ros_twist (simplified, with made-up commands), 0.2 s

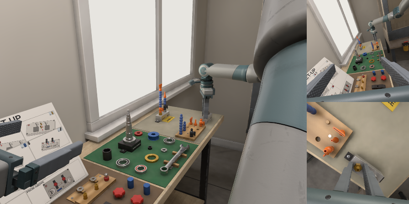R 650 -541 44, -1 -1 -100, 66 -75 0, 29. L 453 396 329, 46 -86 -22, -89 -42 -19, 128. Base. Camera 37 539 525, 65 -69 -31, -73 -68 -1

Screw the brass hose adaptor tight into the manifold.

right_twist: {linear: {x: -0.003, y: 0.002, z: 0.000}, angular: {x: 0.02, y: 0.02, z: 2.00}}
right_gripper: {position: 0.029}
left_twist: {linear: {x: 0.000, y: 0.000, z: 0.000}, angular: {x: 0.00, y: 0.00, z: 0.00}}
left_gripper: {position: 0.128}
cmd_vel: {linear: {x: 0.000, y: 0.000}, angular: {z: 0.00}}
